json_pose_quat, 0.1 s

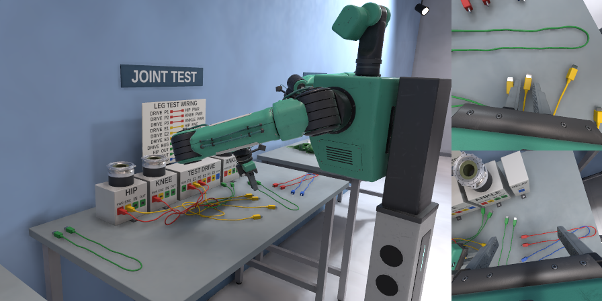R 552 -258 293, 37 1 -93, 0 -100 0, 110. L 477 -2 60, -20 -31 -93, -84 54 0, 22. Camera -418 1121 537, 67 -71 -22, -72 -70 4
{"right": {"position": [0.552, -0.258, 0.293], "rotation": [0.003, -0.982, -0.001, -0.190], "gripper": 0.110}, "left": {"position": [0.477, -0.002, 0.060], "rotation": [0.165, 0.469, -0.863, 0.090], "gripper": 0.022}}

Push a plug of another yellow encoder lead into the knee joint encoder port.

{"left": {"position": [0.476, -0.001, 0.054], "gripper": 0.029}}
